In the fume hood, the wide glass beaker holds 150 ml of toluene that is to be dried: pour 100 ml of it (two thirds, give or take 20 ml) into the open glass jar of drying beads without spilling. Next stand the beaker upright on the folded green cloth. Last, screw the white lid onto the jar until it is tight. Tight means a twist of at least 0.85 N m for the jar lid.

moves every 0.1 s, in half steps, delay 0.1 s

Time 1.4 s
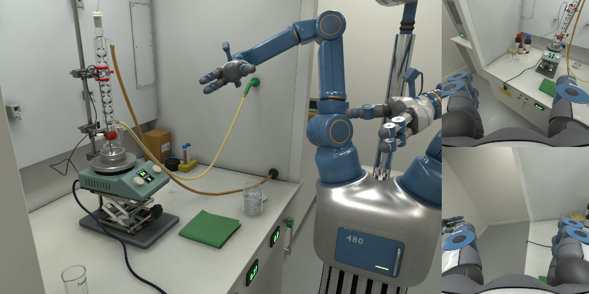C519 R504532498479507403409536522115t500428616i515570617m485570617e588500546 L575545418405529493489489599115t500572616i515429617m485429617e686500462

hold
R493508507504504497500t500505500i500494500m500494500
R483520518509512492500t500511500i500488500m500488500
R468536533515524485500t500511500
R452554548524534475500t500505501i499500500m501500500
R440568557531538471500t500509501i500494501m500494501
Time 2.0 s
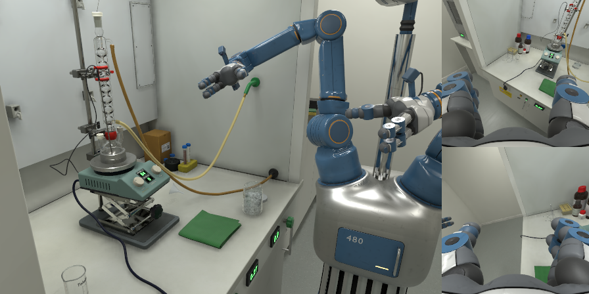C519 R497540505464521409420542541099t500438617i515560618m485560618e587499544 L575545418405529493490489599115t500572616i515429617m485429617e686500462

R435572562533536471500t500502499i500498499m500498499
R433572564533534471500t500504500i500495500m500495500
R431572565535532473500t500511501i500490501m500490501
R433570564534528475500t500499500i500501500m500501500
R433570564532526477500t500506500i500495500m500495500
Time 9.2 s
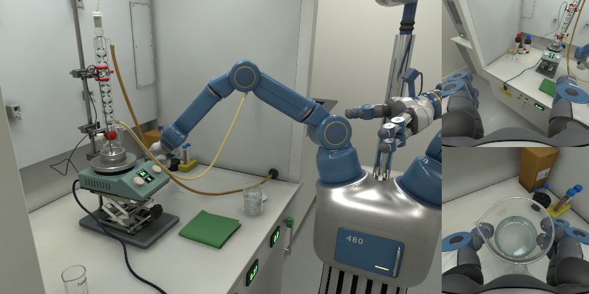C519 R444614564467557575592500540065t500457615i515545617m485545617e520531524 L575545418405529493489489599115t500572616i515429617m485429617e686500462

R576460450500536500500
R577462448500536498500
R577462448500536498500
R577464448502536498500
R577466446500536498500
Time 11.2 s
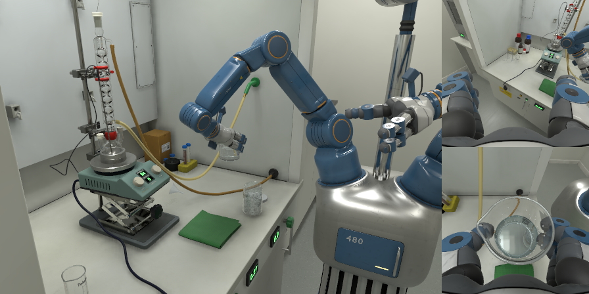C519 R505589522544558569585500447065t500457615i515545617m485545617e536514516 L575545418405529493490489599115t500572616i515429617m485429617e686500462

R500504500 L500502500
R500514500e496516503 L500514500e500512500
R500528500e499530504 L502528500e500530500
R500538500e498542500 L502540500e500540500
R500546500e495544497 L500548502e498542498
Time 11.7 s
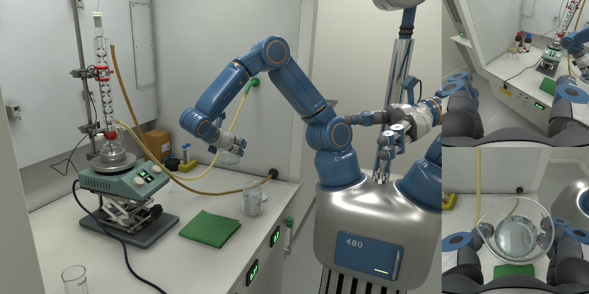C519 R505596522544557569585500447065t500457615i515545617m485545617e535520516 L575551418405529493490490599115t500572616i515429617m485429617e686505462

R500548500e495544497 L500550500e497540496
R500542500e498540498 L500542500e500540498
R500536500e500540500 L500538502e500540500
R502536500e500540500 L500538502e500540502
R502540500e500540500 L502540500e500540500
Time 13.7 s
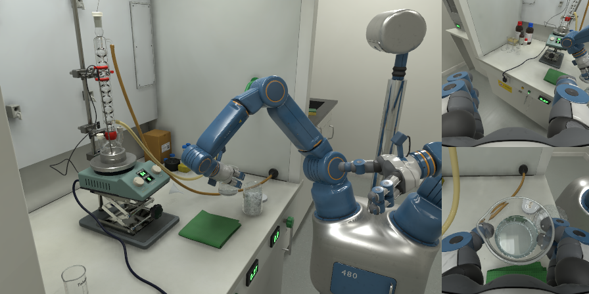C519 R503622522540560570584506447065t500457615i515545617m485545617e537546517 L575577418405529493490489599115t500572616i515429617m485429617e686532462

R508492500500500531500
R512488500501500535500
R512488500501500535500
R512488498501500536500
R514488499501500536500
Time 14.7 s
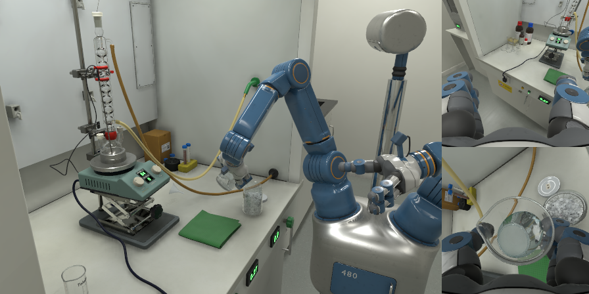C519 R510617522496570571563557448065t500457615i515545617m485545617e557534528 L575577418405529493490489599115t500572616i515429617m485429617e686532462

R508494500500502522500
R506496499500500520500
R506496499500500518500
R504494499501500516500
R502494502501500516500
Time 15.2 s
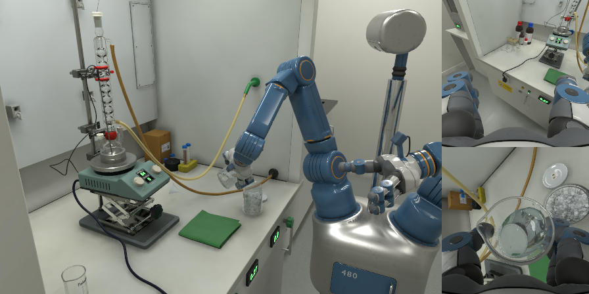C519 R512616522483568572551568448065t500458615i515545617m485545617e561533531 L575577418405529493490489599115t500572616i515429617m485429617e686532462

R504496501501500516500
R504496499501500516500
R504494499501500516500
R504494499501500516500
R504496499501500516500
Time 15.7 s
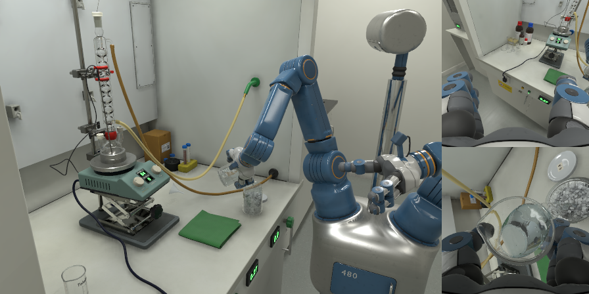C519 R512615522472563572540576449065t500458615i515545617m485545617e563533532 L575577418405529493490489599115t500572616i515429617m485429617e686532462

R504496499501500514500
R504496501499500515500
R504496501499500515500
R504496499501500514500
R504494499501500514500
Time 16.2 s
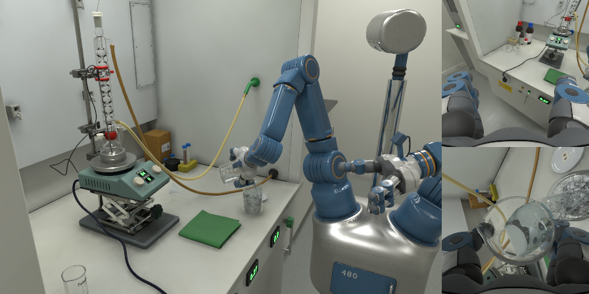C519 R513614522464559572528581449065t500458615i515545617m485545617e564533533 L575577418405529493490489599115t500572616i515429617m485429617e686532462

R504496499500500512500
R504496499500500510500
R504496501502500510500
R502496502502500510500
hold
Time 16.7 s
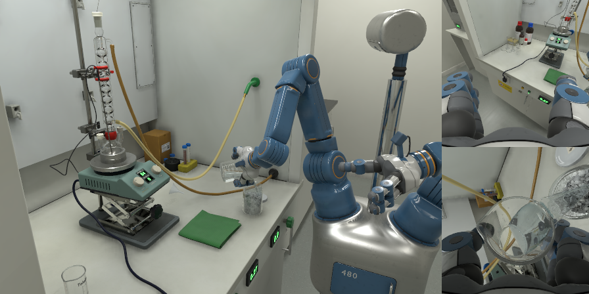C519 R514613522458554573520584449065t500458615i515545617m485545617e564532533 L575577418405529493490489599115t500572616i515429617m485429617e686532462

hold
hold
hold
hold
hold
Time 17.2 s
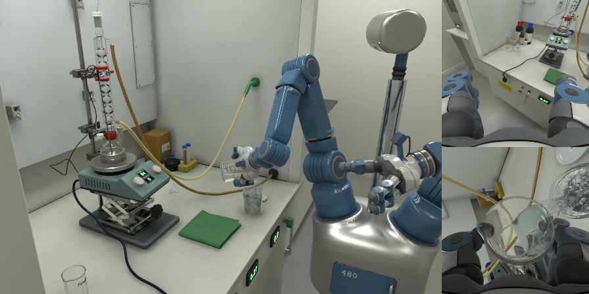C519 R514613522458554573519584449065t500458615i515545617m485545617e564532533 L575577418405529493490489599115t500572616i515429617m485429617e686532462

hold
hold
hold
hold
R498502500500500490500
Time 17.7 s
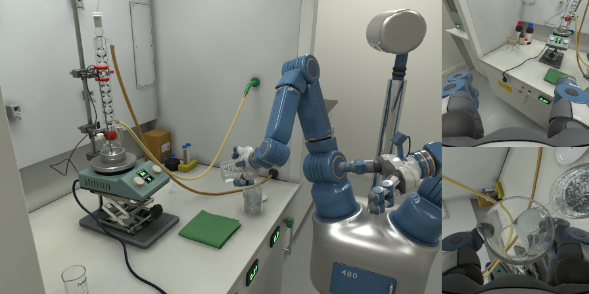C519 R514613522458554573519584449065t500458615i515545617m485545617e564532533 L575577418405529493490489599115t500572616i515429617m485429617e686532462

R496504499500500478500
R492508500497500464500
R488510500497500452500
R488510500497500445500
R486510501499500445500
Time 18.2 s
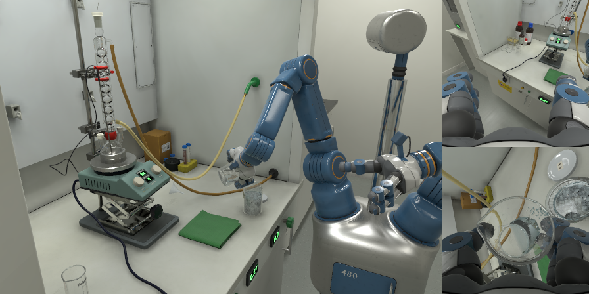C519 R512615522481567572549570448065t500458615i515545617m485545617e561533531 L575577418405529493490489599115t500572616i515429617m485429617e686532462

R484510501498500447500
R484512501498500447500
R482512502498500447500
R480514502497500445500
R480516502499496445500
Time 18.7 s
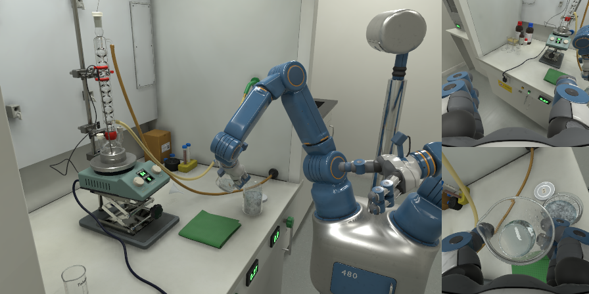C519 R507619522517569570577535446065t500458615i515545617m485545617e548538523 L575577418405529493489489599115t500572616i515429617m485429617e686532462

R478522500500492447500
R475532497501484453500
R471538489502474459500
R464532464503462475500
R461522434502454491500
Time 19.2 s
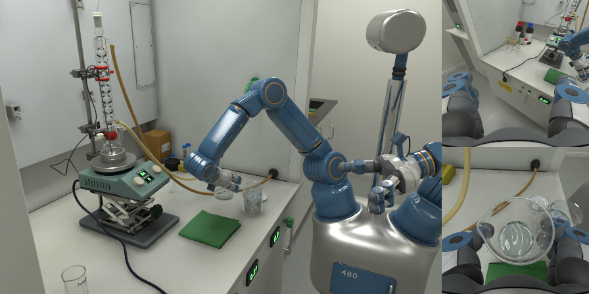C519 R499627518529558576593501464065t500458615i515545617m485545617e533549512 L575577418405529493489489599115t500572616i515429617m485429617e686532462

R467510413500456498500
R475506405500460500500
R483512412500468502500
R492522426500478500500
R497526454500488500500
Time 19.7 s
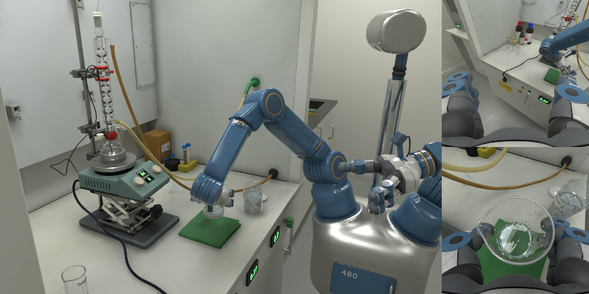C519 R492632495503557582600500497065t500458615i515545617m485545617e530555498 L575577418405529493489489599115t500572616i515429617m485429617e686532462

R498524480
R499520494
R500514498
R502508500
R502502500
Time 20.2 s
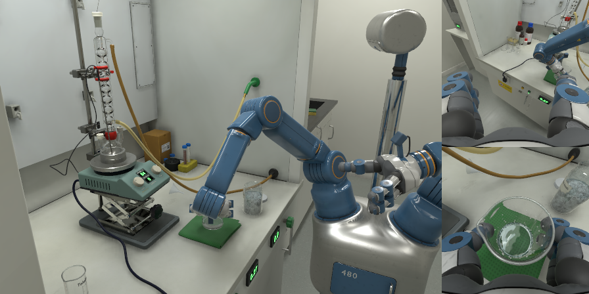C519 R492637492501557582600500499065t500457615i515545617m485545617e529558495 L575577418405529493490489599115t500572616i515429617m485429617e686532462

hold
hold
R500500500500498500500
hold
Rt500510498i500491499m500491499 Lt500495500i500506500m500506500
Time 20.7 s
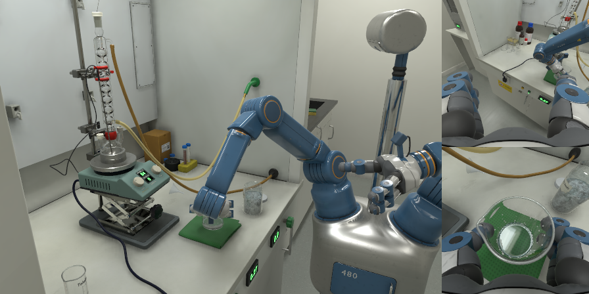C519 R492637492500557582600500500065t500457615i515545617m485545617e529558495 L575577418405529493490489599115t500572616i515429617m485429617e686532462

Rt500499500i500499500m500499500 Lt500489500i500511500m500511500
Ri500501500m500501500 Lt500488500i500512500m500512500
R500500498t500499500i500502500m500502500 Lt500489499i500510499m500510499
R500498498t500499500i500502500m500502500 Lt500496500i500500499m500500499
Rt500498500i500503500m500503500 Lt500492501i500506501m500506501
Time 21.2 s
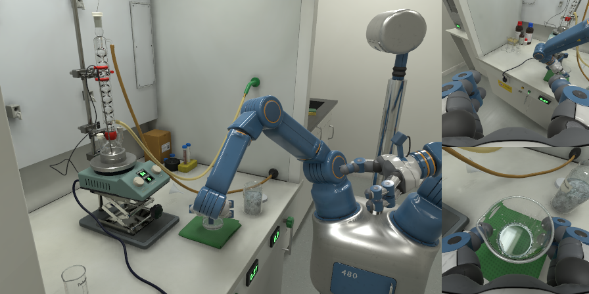C519 R492637491500557582600500500070t500455615i516548617m485547617e529558495 L575577418405529493490489599093t500559616i515443617m485443617e686532462

R501494494t500490500i499509500m500509500 Lt500497500i500503500m500503500
R501488485t500483500i499513500m500513500 Lt500494501i500506501m500506501
R501482473t500483500i499514500m500517500 L498506509500504500500t500488500i500511500m500511500
R501474461t500481500i500517500m500516500 L490516522502514498500t500501500i500499500m500499500
R498462470493498493500t500488500i500512500m500510500 L476530545504526497500t500494500i500505500m500505500
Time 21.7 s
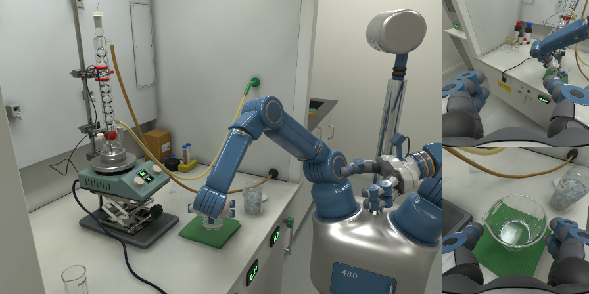C519 R492633486500557582600500500103t500437616i515563618m485563618e530558493 L574579420405530498494489599077t500550617i515450618m485450618e685532461

R496450493480494483500t500493501i500507500m500506500 L464544568503538495500t500505499i500497499m500497499
R497450535468488474500t500497500 L458554586501546496500
R498462584458480463500 L453558595502548498500
R502472612457474458500 L451560595504548497500
R505476619461470459500 L451560595504550499500i500499500m500499500
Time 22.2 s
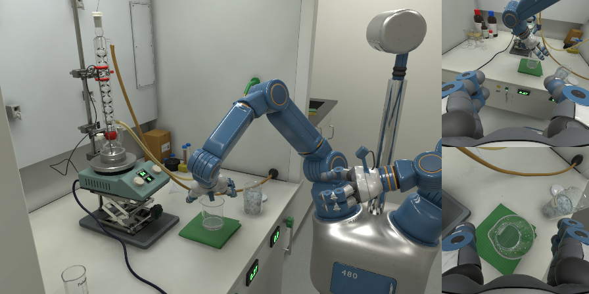C519 R492621500509578562595475518115t500429616i515570618m485569618e538545513 L562594443413533537535486593084t500554616i515447617m485447617e670534447

R513482616471466467500 L453560593505550503500
R524490613481460477500 L453560593505552507500
R545494605480466492500 L455558592508552511500
R569498592473482507500 L455560594511550514500
R589498578463502518500 L455560594511548516500
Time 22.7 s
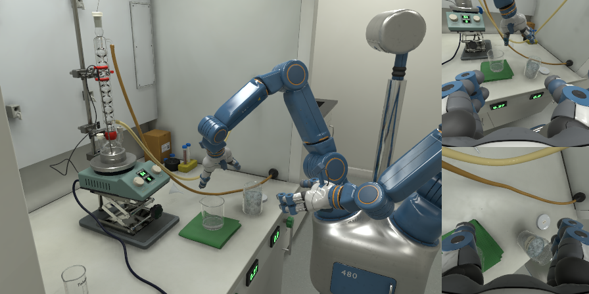C519 R502619529505590543581471551115t500429616i515570618m485569618e562533533 L549610469440523577576486564085t500554616i515447617m485447617e640548431

R601498566453520521500e659478552 L455560594510546520500
R598500554451530520500 L457558590510542520500
R586498544454532517500 L459554581510534520500
R567498532463528511500e605522545 L468544565509524517500
R547500519477520507500e570526545 L478530543506514511500
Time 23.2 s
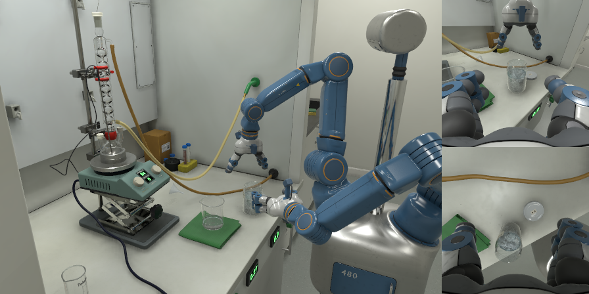C519 R526619543493600503594506535115t500429616i515570618m485569618e600533546 L538626492469506595595497531085t500554616i515447617m485447617e612572429

R527500511486510503500e539520533 L486516523504506507500
Re513508514 L496506509
hold
hold
hold
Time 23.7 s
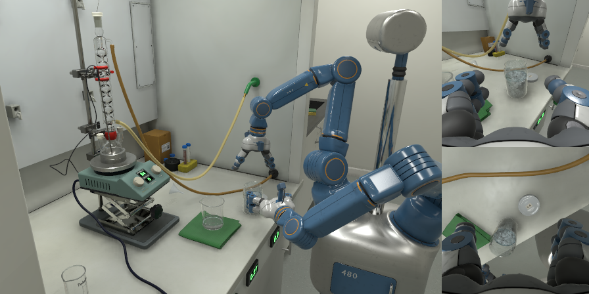C519 R529619545491600497595509530115t500429616i515570618m485569618e606536550 L536628495471503596596500529085t500554616i515447617m485447617e609576430

R500504500 L500504500
R500518500e500518500 L500518500e500516502
R500534500e502538502 L500534500e500534502
R500544500e500546500 L500544500e500544500
R500546500e498542500 L500544500e500546498
